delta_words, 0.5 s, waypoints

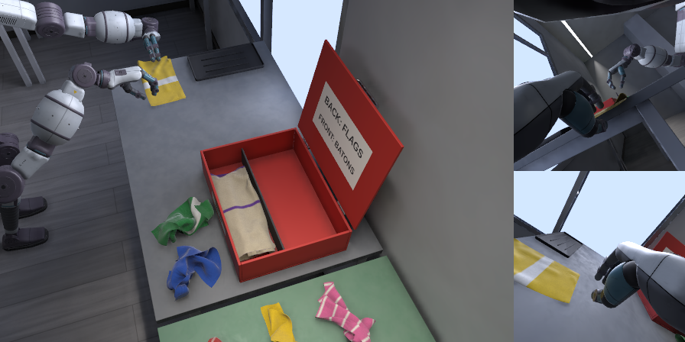R -420 1147 1305, 40 90 14, 85 -43 30, 24, tips 21 36 153, 30 80 155, 6 80 155. L -458 1253 1640, 29 47 -84, -15 88 45, 28, tips 21 -34 153, 30 -82 155, 6 -82 155. Base. Camera 1254, 0 78 63, 100 0 0

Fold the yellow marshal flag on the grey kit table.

R close 1t500501500i500500500m500500500 L right 9 up 10 tipaway 0 close 3t500498500i500501499m500502500 B500500500
